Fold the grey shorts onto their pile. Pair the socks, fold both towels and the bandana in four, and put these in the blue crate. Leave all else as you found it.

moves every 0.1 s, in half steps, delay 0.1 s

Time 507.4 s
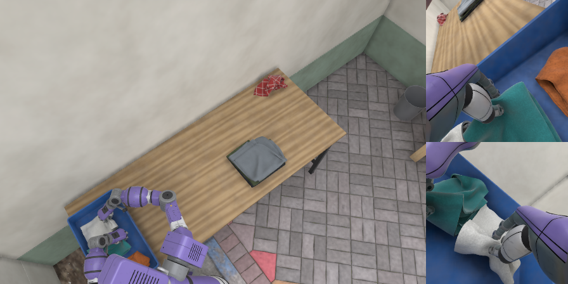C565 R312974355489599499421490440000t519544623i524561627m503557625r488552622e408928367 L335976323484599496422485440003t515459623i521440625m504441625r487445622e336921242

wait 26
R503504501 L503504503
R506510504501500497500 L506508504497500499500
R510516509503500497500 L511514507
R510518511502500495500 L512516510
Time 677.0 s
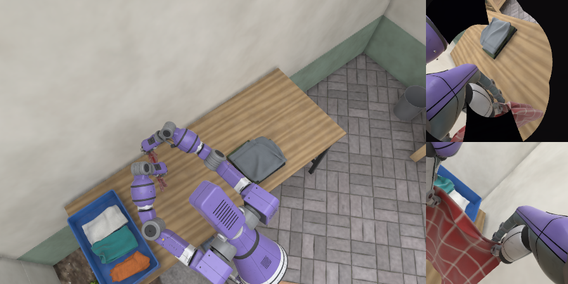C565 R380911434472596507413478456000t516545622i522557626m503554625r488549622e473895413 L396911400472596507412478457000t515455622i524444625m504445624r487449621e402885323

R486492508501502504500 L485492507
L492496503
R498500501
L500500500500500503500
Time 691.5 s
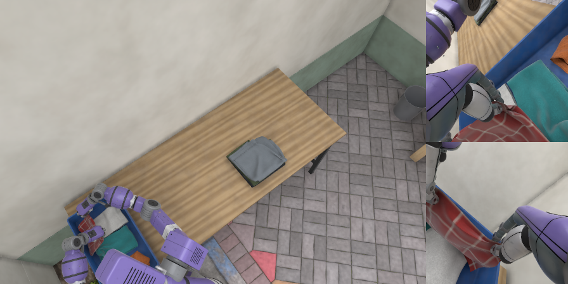C565 R288952357472596497424476439000t516545622i523557626m503554625r488549622e386924354 L312952326480598510422490439000t513455622i521444625m504444626r488449622e323911240

R525526519500500496500 L525524519
R525526519 L525526519
R522526518 L524526518500500500500
R522528518 L524526518
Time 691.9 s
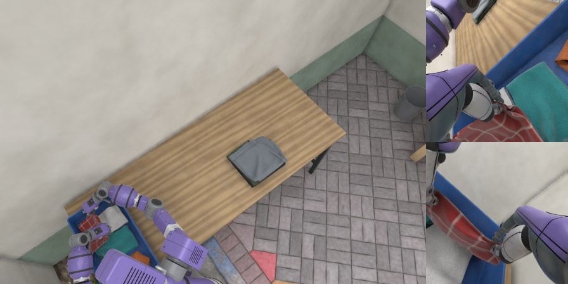C565 R294958361474596498424478439000t516545622i523557626m503554625r488549622e391927356 L318958330481598508421490439000t513455622i521444625m504444626r488449622e325914244

R522526518501500497500 L524526518498500501500
R522526518 L521526517
R522526518501500497500 L524526518499500498500
R522528518 L524528518499498498500
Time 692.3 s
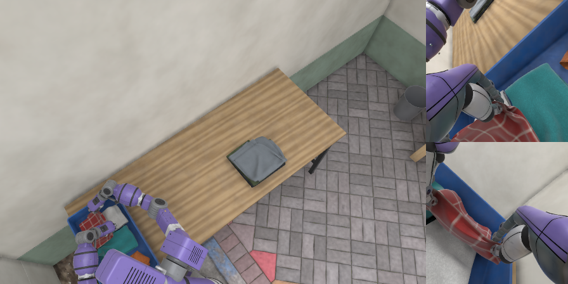C565 R299963365475597498423479439000t516545622i523557626m503554625r488549622e394930357 L323964334481598507421489439000t513455622i521444625m504444626r488449622e327917247

R522528518501500497500 L524528518
R522528518 L522526518498500501500
R521528517501500497500 L521528517
R521528517 L523528516497500499500
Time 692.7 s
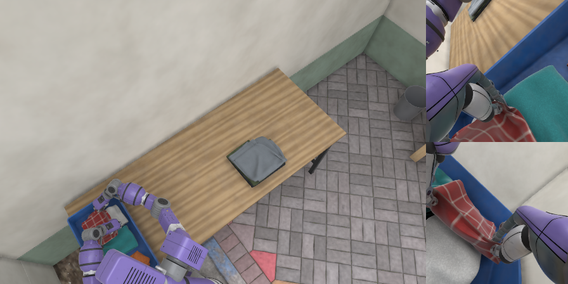C565 R303970369476597498423480439000t516545622i523557626m503554625r488549622e398932358 L328970338481598506422489439000t513455622i521444625m504444626r488449622e330919251

R520526515501500497500 L520524515e511502515
R515522513 L517520512e506496513
R511516508 L511516508e503496507
R508512507499500498500 L509512505e501498506
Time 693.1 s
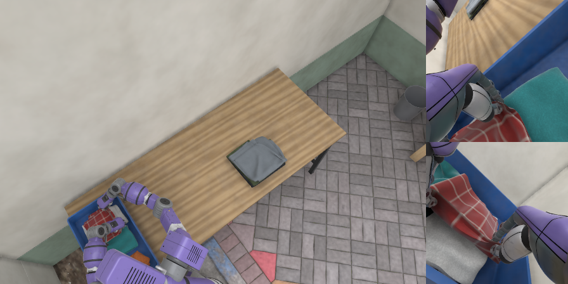C565 R307975372478597499423482439000t516545622i523557626m503554625r488549622e400934359 L332975341482598505422488439000t513455622i521444625m504444626r488449622e333920254

R504506505
L503502501
L500500500
hold
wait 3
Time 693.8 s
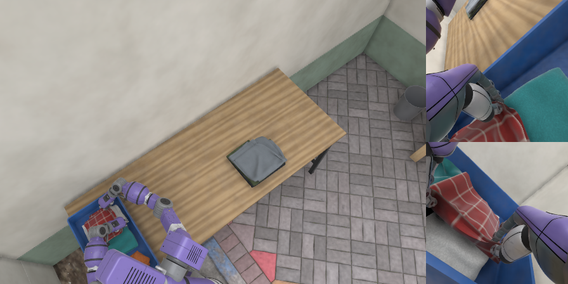C565 R308976372478598499423482439000t516545622i523557626m503554625r488549622e401934359 L332976341482598505422489439000t513455622i521444625m504444626r488449622e333920255

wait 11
R502506499505502496500 L504506503
R504510500507502492500 L504512505t507469482e502494508
R504508500506500493500t503524488i497479491m502493496r500502500 L504510505498500501500t505477488i499518492m500509495r500499500e502490508
R502504499502500495500t500506497i498491496m501499499r499506500 Lt503495498i499507497m500503498r500495500e499490507
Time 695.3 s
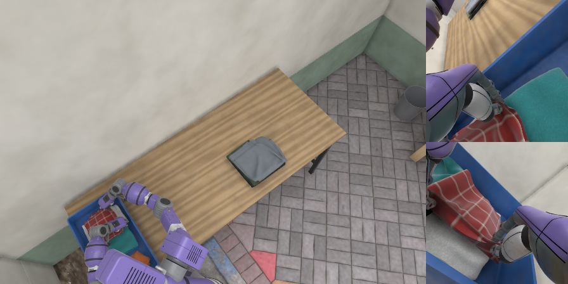C565 R309977372481598501422486439000t516545622i523557626m503554625r488549622e401934359 L333977342482598505422489439000t513455622i521444625m504444626r488449622e333920256

Rt499491502i498501499m501505501r500511500 L501500502t501510502i499497500m500497500r500492500
R500500500t499488502i498502499m500506501r500508500 L501498502t501512503i497496501m500495500r500492500
Rt499488502i499503499r500506500 Lt501513503i498496501m500495500
Rt500493501 Lt501506501m500497500
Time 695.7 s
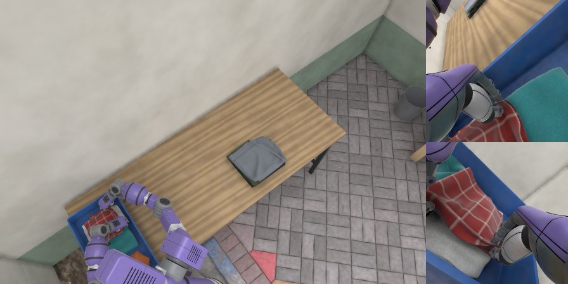C565 R309978372484599502421488439004t515539624i521558625m504558625r488558622e400934359 L333977342481598504422488439004t515461623i521442625m504442625r488442622e333918257

Rt500499500i500501500 Lt500501500i500499500m500499500
Rt500498500i500503500m500502499r500503500 Lt500500499i501498499m500499500r500498500
Rm500503499r500503500 Lt500502500i501497500m500498500r500497500
Rt500498500i500502500m500502500 Li500497500
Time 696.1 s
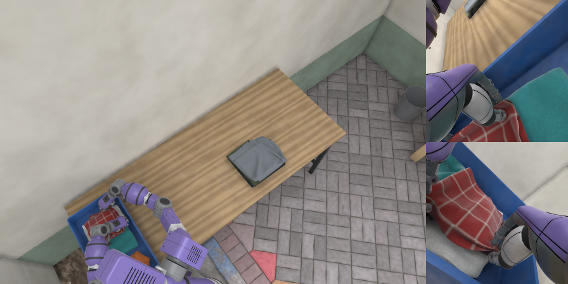C565 R309978373484599502421488439013t515533624i521561625m504561626r487561622e400934359 L333977342481598504422488439012t515467624i521440626m504439625r488440622e333918256

hold
Rt500497500i500503500m500503500r500503500 Lt500502500i500498500m500497500r500497500
R500498500t500497500m500503500r500503500 Lt500503500i500497500m500496500r500496500
Lt500503500m500497500
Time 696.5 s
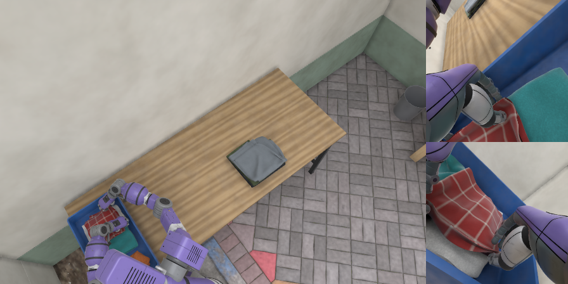C565 R309978373484599502421488439019t515530624i521564625m504564625r487565622e400934359 L333977342481598504422488439018t515470624i521436626m504436625r488436622e333918256

hold
Rt500497500i500503500m500503500r500503500 Lt500502500i500498500m500499500r500499500
Rt500497500i500504500m500504500r500504500 L501500502t500504500i500497500m500497500r500497500
R500498500m500503500r500503500
hold
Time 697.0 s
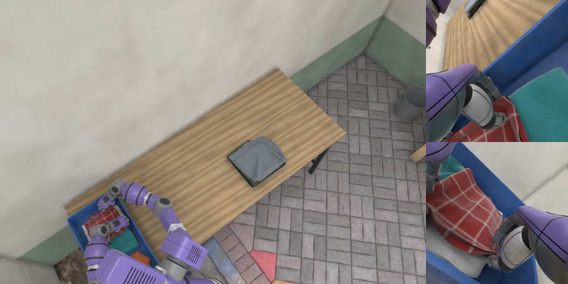C565 R309977373484599502421488439026t515526624i521568625m504568625r487568622e401933359 L333977342481598504422488439025t515473624i521433626m504433625r487433622e333918257

Lt500501500m500499500
hold
L500498500
R501496502 L503494501
R501488502t500497500i500502500m500503500r500503500 L503490501t500502500i500498500m500498500r500498500e496488500
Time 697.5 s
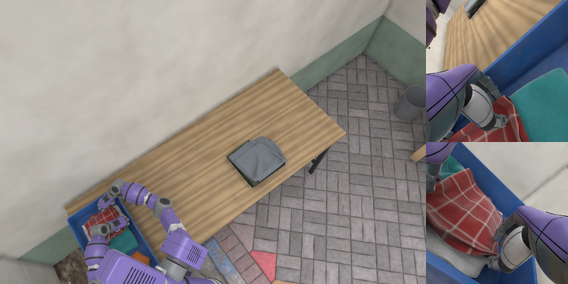C565 R309977373484599502421488439029t515525624i521569625m504569625r487570622e401933359 L333977342481598504422488439029t515476624i521431626m504431625r487430622e333918257

R503476501 L503480501t500503500i500497500m500497500r500497500e494482501
R504466503 L504470503e494482501
R504464503 L504464503e494482501
R504464503 L503464501e493482499
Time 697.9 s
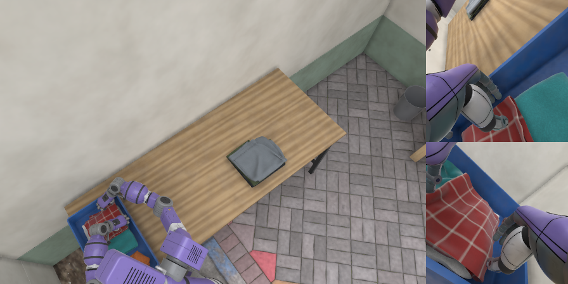C565 R310971373483599502421488439034t514522624i521571625m504572625r487572622e401932360 L334972343481598504422488439034t515478624i521429626m504428625r487428622e332915257

R505466502 L501466502e493482499
R504468500 L502468499e492480497
R504468500 L504468498e492476497
R504468500t501497500i500503500m500502500r500502500 L504468498t500502500i500498500m500498500r500498499
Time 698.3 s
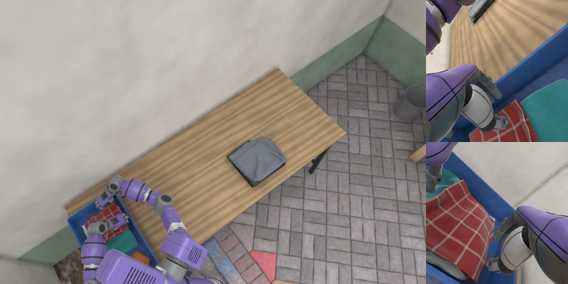C565 R311964373483599502421488439034t514522624i521571625m504572625r487573622e402930362 L335965343481598504422488439035t515478624i521428626m504428625r487428622e331911256

R504474500 L504472498
R504478500 L501476497r500498500
R503484501t500499500 L501482497
R502488499 L502486499
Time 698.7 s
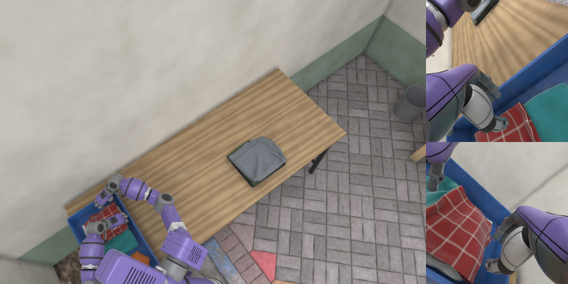C565 R312958373483599502421488439039t515520624i521574625m504574625r487574622e403928363 L335959343481598504422488439038t515480624i521426626m504426625r487425622e329908256

hold
R501498502 L500498500
hold
hold
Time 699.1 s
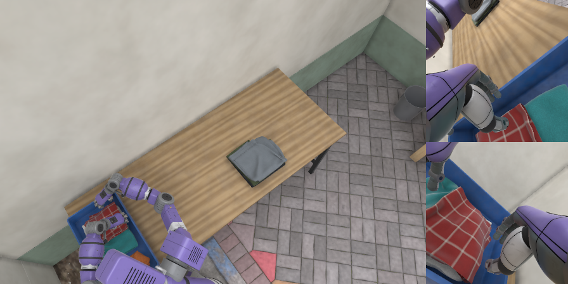C565 R312957373484599502421488439039t515520624i521574625m504574625r487574622e403928364 L336958342481598504422488439039t515480624i521426626m504426625r487425622e329907255

hold
hold
hold
L497500499
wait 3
R513496499500506500500 L496498491501496497500
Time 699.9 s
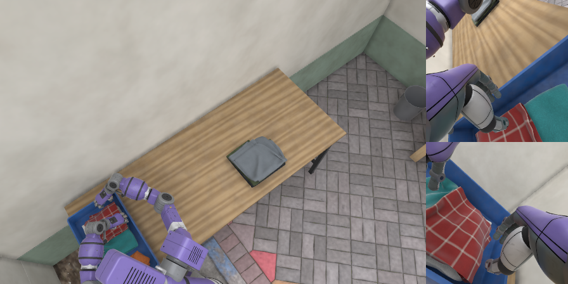C565 R312957373484599502421488439039t515520624i521574625m504574625r487574622e403928364 L335958342481598504422488439039t515480624i521426626m504426625r487425622e329907255

R529492500500512500500 L488496479501492497500
R544488499498516501500 L480496467501490497500
R556486498498522501500 L477494460502486495500
R565486498498526501500 L474492455501484493500e474498446
